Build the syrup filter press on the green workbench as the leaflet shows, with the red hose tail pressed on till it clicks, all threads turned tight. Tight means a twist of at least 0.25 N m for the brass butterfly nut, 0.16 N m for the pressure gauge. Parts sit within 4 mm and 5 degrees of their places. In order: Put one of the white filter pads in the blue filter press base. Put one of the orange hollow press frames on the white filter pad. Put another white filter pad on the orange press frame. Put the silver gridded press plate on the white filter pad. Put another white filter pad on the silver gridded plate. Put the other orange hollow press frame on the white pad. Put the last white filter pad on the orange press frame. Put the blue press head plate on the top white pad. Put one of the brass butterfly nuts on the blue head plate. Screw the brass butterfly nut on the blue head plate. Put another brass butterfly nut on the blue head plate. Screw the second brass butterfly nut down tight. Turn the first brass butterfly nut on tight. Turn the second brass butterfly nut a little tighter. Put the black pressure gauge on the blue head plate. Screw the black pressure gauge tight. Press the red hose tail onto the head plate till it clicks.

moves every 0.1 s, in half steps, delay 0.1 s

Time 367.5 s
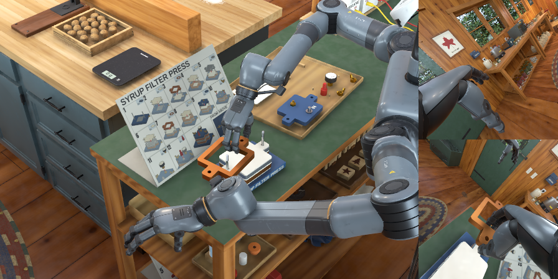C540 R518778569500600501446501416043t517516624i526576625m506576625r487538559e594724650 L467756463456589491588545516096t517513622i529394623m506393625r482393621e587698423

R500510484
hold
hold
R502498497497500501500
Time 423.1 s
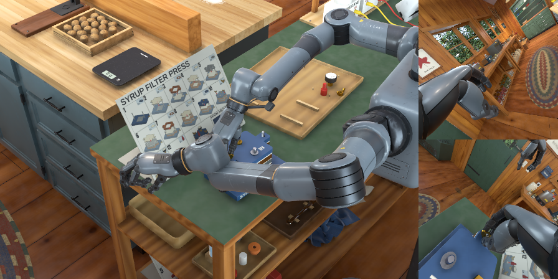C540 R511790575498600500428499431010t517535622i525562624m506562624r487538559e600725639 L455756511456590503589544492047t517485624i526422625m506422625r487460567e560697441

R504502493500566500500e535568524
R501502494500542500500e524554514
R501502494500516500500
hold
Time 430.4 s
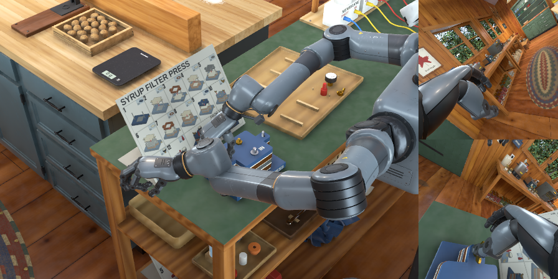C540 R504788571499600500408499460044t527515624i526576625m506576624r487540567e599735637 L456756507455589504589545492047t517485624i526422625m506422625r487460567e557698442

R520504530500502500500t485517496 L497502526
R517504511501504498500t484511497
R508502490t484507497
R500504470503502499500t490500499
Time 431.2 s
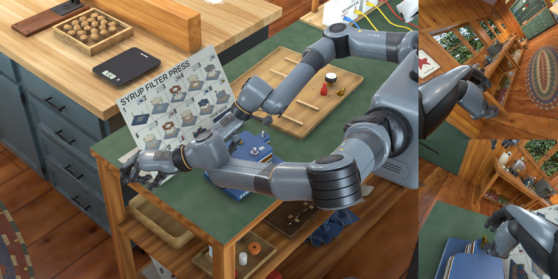C540 R508789571499600499407499464035t506525621i526576625m506576624r487540567e598736635 L455756513456590503589544491047t517485624i526422625m506422625r487460567e559698441

Rt503496501
R497502485t505496502
R486502488500502500500t509496502
R478502490500504500500t507497501 L500502504
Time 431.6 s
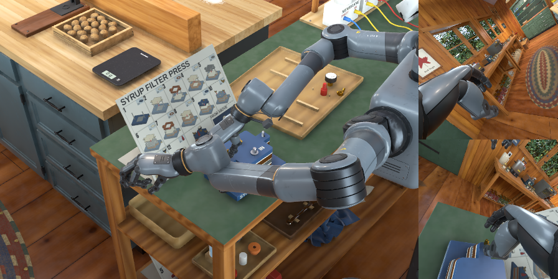C540 R507789568499600500407499464039t509520623i526576625m506576624r487540567e597736633 L455756510456590503589544492047t517485624i526422625m506422625r487460567e560697441

R471502498500504500500t506498501
R469502503500504500500t504500500
R470504513500504500500 L498504499
R473504519500504500500t501504500
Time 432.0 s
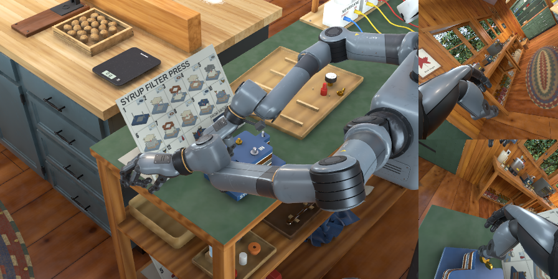C540 R501789568500600500405500467045t518514624i526576625m506576624r487540567e594736630 L456756511456590503589545492047t517485624i526422625m506422625r487460567e559698441

R483504527500504500500t500505500
R494504531500504500500t498505500
R507504533500504500500
R518504529502504501500t496501499e531494543
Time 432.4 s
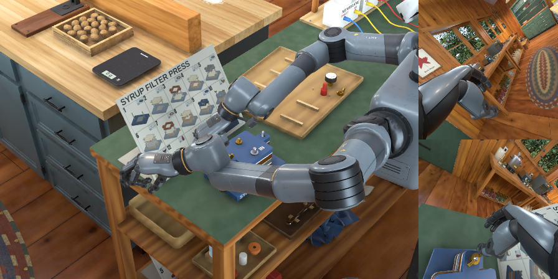C540 R499789574500600499404499470039t520521624i526576625m506576624r487540567e595736632 L455756510456590503589544492047t517485624i526422625m506422625r487460567e559698441

R527504522502504501500t495499499
R533504514501504498500t495496500
R536506502t496493500
R534506489501504498500t497491501
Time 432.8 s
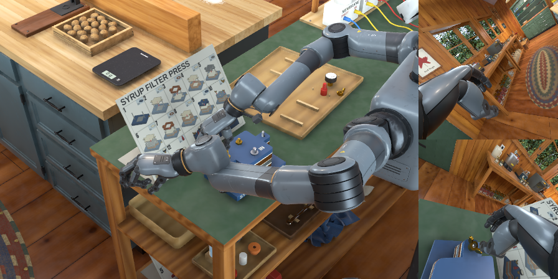C540 R504788577499600500404499473035t516525623i526576625m506576624r487540567e599735637 L455756510456590503589544492047t517485624i526422625m506422625r487460567e559698441

R526506478t499490501
R516504468498504499500t501492501
R504502459500504500500t502494501
R497502460501504498500t503496500
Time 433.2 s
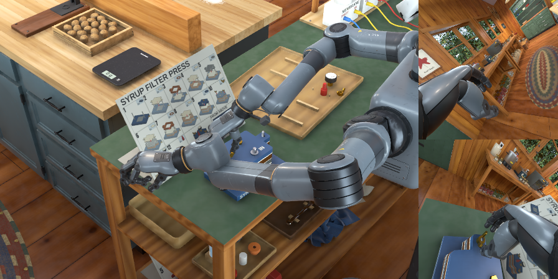C540 R508789574500600499403499476044t513516623i526576625m506576624r487540567e599737635 L455756512456590503589544491047t517485624i526422625m506422625r487460567e559697441

R509506480t504499500
R523510504t505501500 L499504486
R518508512t504503500
R508504511t501504500 L502502505
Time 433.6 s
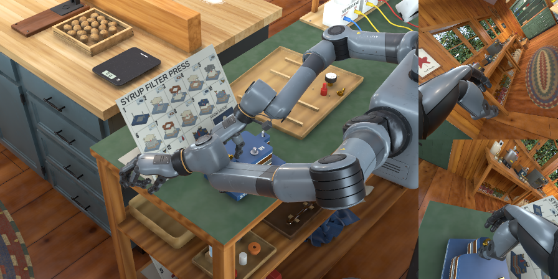C540 R511790572500600500403500477046t517514624i526576625m506576624r487540567e600738637 L456756509456590503589544492047t517485624i526422625m506422625r487460567e560697441

hold
L498504503
hold
hold
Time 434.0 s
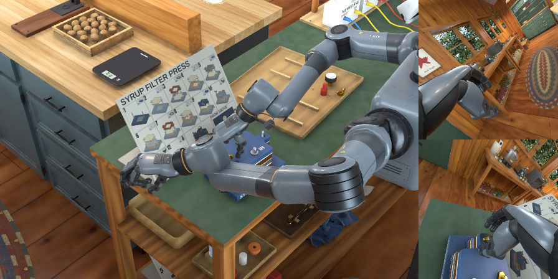C540 R511790573500600500403500477043t517517623i526576625m506576624r487540567e601738638 L455756511456590503589544492047t517485624i526422625m506422625r487460567e559698441

hold
R500500496
hold
hold
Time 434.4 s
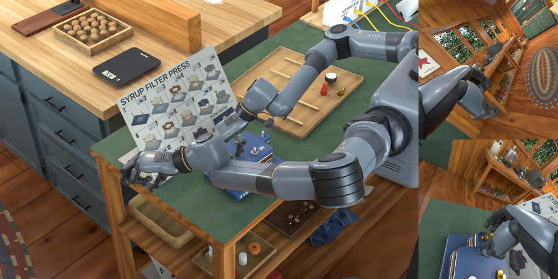C540 R511790574500600499403500477043t517517623i526576625m506576624r487540567e600738637 L456756512456590503589544491047t517485624i526422625m506422625r487460567e560697441

R499502490
hold
R501492498
R500474500
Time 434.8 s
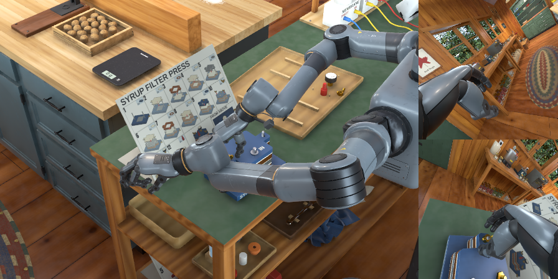C540 R511790573500600500403500477043t517517623i526576625m506576624r487540567e600737637 L456756510456590503589544492047t517485624i526422625m506422625r487460567e560697441

R500464500
R499462497
R499472493
hold
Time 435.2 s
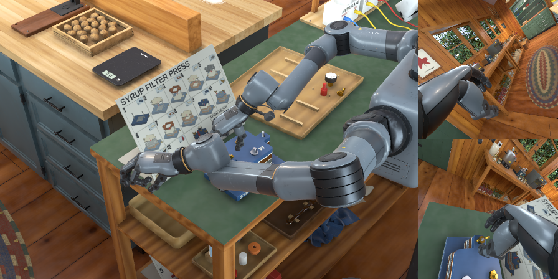C540 R511782574500600500403500477043t517517623i526576625m506576624r487540567e600733638 L456756511456590503589544492047t517485624i526422625m506422625r487460567e560697441

hold
hold
hold
hold
